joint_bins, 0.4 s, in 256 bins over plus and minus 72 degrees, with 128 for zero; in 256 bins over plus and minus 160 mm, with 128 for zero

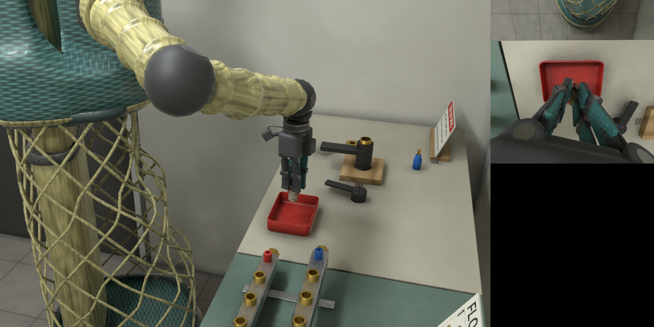R joints 88 77 64 129 72 69 -83, 503 -372 111, 0 0 -100, 66 75 1, 14. Torso joints 845. Base. Camera 203 -1614 842, 12 87 -47, 99 -14 0

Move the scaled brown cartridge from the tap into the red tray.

121 126 128 125 123 123 130 0 129 128 128 128
